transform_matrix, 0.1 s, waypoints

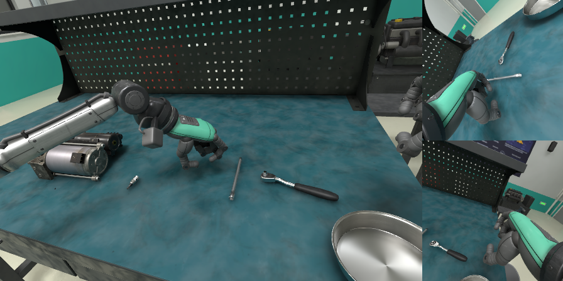R 579 -120 980, 39 29 -87, 92 -21 34, 23, tips 17 20 106, 16 74 107, 6 44 74, -10 40 66, -21 39 60. L 609 203 849, 13 5 -99, -59 80 -4, 12, tips 17 -28 107, 17 -67 108, 6 -43 74, -10 -40 66, -21 -39 60. Head 19 13. Camera 235 31 1156, 80 32 -51, 31 -95 -10
right matrix: 0.083 0.915 0.394 0.579 0.933 -0.210 0.291 -0.120 0.349 0.343 -0.872 0.980; gripper: 0.023; thumb: 0.017 0.020 0.106; index: 0.016 0.074 0.107; middle: 0.006 0.044 0.074; ring: -0.010 0.040 0.066; little: -0.021 0.039 0.060
left matrix: -0.793 -0.595 0.129 0.609 -0.595 0.803 0.046 0.203 -0.131 -0.040 -0.991 0.849; gripper: 0.012; thumb: 0.017 -0.028 0.107; index: 0.017 -0.067 0.108; middle: 0.006 -0.043 0.074; ring: -0.010 -0.040 0.066; little: -0.021 -0.039 0.060
head: 0.332 0.231

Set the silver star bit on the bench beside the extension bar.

right matrix: 0.185 0.956 0.228 0.607 0.955 -0.229 0.187 -0.029 0.231 0.184 -0.956 0.924; gripper: 0.022; thumb: 0.016 0.021 0.107; middle: 0.006 0.044 0.073; ring: -0.010 0.040 0.065
left matrix: -0.944 -0.273 0.183 0.597 -0.274 0.962 0.020 0.300 -0.182 -0.031 -0.983 0.852; thumb: 0.017 -0.027 0.107; little: -0.021 -0.039 0.059
head: 0.332 0.233
